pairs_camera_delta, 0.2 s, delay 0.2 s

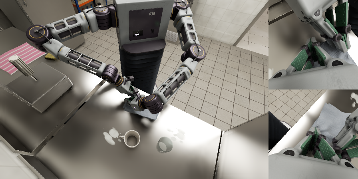R 4 37 791, 60 55 58, -17 80 -58, 0. L -39 78 762, -57 4 82, 62 -64 46, 0. Camera 705, 2 -57 -82

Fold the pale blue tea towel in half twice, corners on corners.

R: position x=+4 y=-9 z=+0 rotation rx=-11.3 ry=-1.6 rz=+0.8 | L: position x=+0 y=+0 z=+2 rotation rx=+0.0 ry=+0.1 rz=-0.1
